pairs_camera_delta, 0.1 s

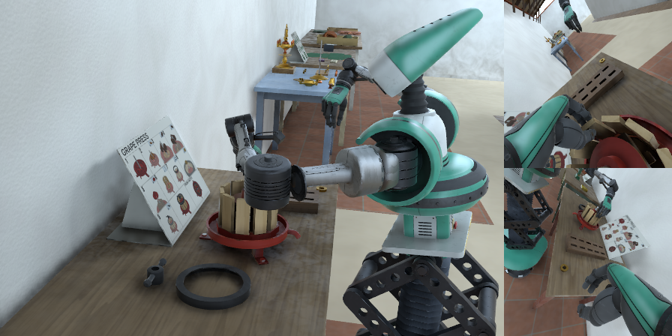R 311 -167 2070, -4 94 33, -63 23 -74, 28, tips 15 26 125, 23 69 125, 6 68 125, -10 40 66, -21 39 60. L 0 40 1584, -4 94 35, -24 33 -91, 7, tips 16 -39 125, 21 -62 126, 4 -61 126, -10 -40 67, -22 -39 60. Base. Camera 697, 4 -95 -32

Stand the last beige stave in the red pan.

R: position x=+0 y=+0 z=+0 grip=+1 thumb thumb_x=+0 thumb_y=+0 thumb_z=+0 index index_x=+0 index_y=+0 index_z=+0 ring ring_x=+0 ring_y=+1 ring_z=+0 little little_x=+0 little_y=+0 little_z=-1 | L: position x=+0 y=+5 z=+2 rotation rx=+0.0 ry=+0.0 rz=+0.1 grip=-7 thumb thumb_x=-1 thumb_y=-13 thumb_z=-4 index index_x=+0 index_y=+6 index_z=-2 middle middle_x=+0 middle_y=+5 middle_z=-2 ring ring_x=+0 ring_y=-1 ring_z=+0 little little_x=+0 little_y=+0 little_z=+0 | base forward=+0 left=+0 turn_left=+0.0
